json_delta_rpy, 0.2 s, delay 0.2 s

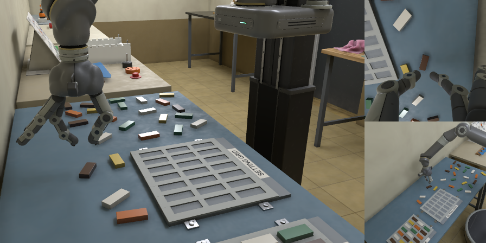R 692 203 92, 1 -1 -100, 94 -35 1, 21, tips 0 -23 176, 30 122 159, 0 21 178, -30 122 159. Base. Camera 842 963 419, -44 -82 -37, -88 47 0

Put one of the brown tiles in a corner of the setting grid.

{"arm": {"position": {"x": 0.5, "y": 0.6, "z": -10.3}, "rotation": {"roll": -0.4, "pitch": 0.0, "yaw": -3.4}}}
